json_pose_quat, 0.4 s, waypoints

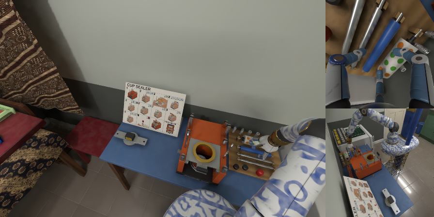R 587 -239 827, 26 0 -97, 97 2 26, 70, tips 0 -43 146, 37 21 146, -37 21 146. Base. Camera 16 176 1605, 66 21 -72, 31 -95 0
{"arm": {"position": [0.587, -0.239, 0.827], "rotation": [0.091, 0.694, 0.708, 0.091], "gripper": 0.070, "thumb": [0.000, -0.043, 0.146], "index": [0.037, 0.021, 0.146], "middle": [-0.037, 0.021, 0.146]}, "base": [0.000, 0.000, 0.000]}

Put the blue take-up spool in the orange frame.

{"arm": {"position": [0.595, -0.238, 0.793], "rotation": [0.094, 0.697, 0.704, 0.094], "gripper": 0.045, "thumb": [0.000, -0.030, 0.146], "index": [0.026, 0.015, 0.146], "middle": [-0.026, 0.015, 0.146]}}
